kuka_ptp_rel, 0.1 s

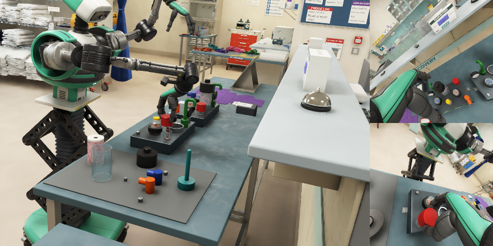R joints 106 36 -108 63 136 -100 -114, 506 -201 147, 0 0 -100, -77 64 0, 40, tips 15 19 124, 24 74 125, 6 74 125, -10 42 56, -22 41 51. L joints 118 60 -61 107 87 -108 44, 427 253 446, 0 1 -100, -100 0 0, 96, tips 15 12 123, 21 -106 124, 4 -106 125, -13 -107 122, -28 -104 102. Torso joints 272. Base. Camera 819 -1459 575, -18 93 -33, 97 21 8

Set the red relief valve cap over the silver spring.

R: PTP_REL {A1 -0.37, A2 -0.63, A3 0.17, A4 -0.48, A5 -0.22, A6 -0.18, A7 -0.67}
R: GRIP(25.9)
